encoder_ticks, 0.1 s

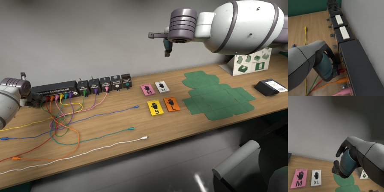R joints 128 76 -102 130 -142 88 -91, 661 -421 369, 29 -19 -94, 77 -53 35, 6, tips 24 40 133, 26 78 136, 9 54 93. L joints 84 33 -63 55 45 -71 115, 967 369 35, 32 -39 -86, -12 -92 37, 0, tips 24 -44 133, 27 -70 136, 9 -56 79. Torso joints 490. Base. Head -27 47. Camera 180 -36 655, 61 -31 -73, -45 -89 0
3503,2910,886,3522,433,3050,1008,6,24,40,133,26,78,136,9,54,93,3002,2426,1328,2671,2559,1238,3354,0,24,-44,133,27,-70,136,9,-56,79,490,0,0,2048,1741,2583

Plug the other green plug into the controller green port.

3503,2909,885,3521,433,3050,1008,6,23,39,133,26,77,136,9,54,93,3003,2423,1328,2665,2559,1240,3352,0,30,-71,116,33,-46,119,9,-55,78,490,0,0,2048,1742,2583
